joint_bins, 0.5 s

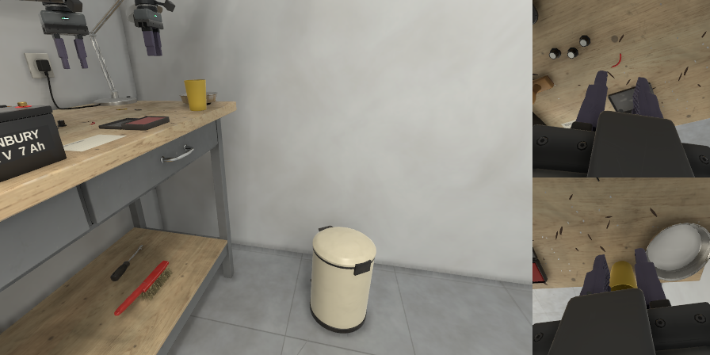R joints 92 46 -119 105 -64 -5 124, 440 -266 1093, -1 0 -100, 40 -92 0, 31. L joints 14 -8 -30 89 0 -106 15, 452 -3 1060, 0 1 -100, -27 -96 0, 32. Torso joints 673. Base. Camera -422 438 1052, 48 -79 -39, -86 -51 -3

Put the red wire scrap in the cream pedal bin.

102 59 124 35 148 151 62 85 110 135 130 124 106 151 107 87 128 128 128 128
